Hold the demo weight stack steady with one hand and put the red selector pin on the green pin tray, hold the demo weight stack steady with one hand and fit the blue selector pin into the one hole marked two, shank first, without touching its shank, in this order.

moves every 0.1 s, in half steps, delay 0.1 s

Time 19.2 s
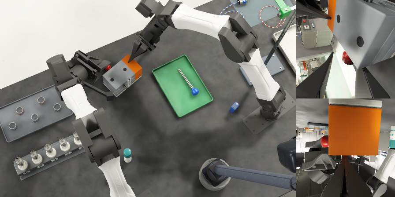C569 R496885428437535430577514438000 L478888426548548573460587469042

L514526502
hold
L512510501498508496500
hold
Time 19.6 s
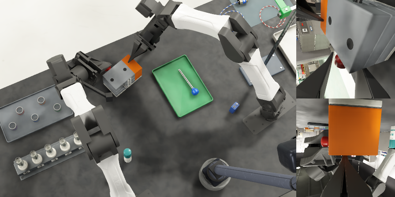C569 R496885428437535430577514438000 L479890426551549571460586469042

hold
L509500505498504496500
L509498507496502496500
L509496507496502496460
L509496507496502496460
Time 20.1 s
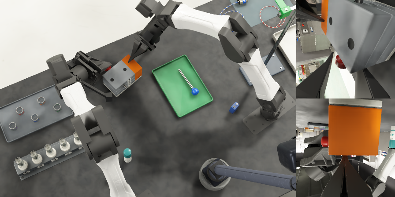C569 R496885428437535430577514438000 L479890426551549571460586469035

L509500507496500496465
hold
hold
hold
L491510511494502495507
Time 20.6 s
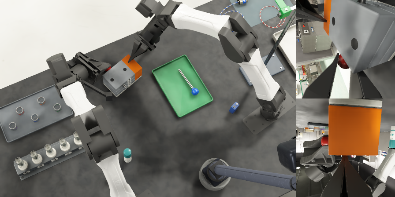C569 R496885428437535430577514438000 L479889426552548571460587470024

L474514519493504493500
L458516536
L446516548493504493500
L448516553
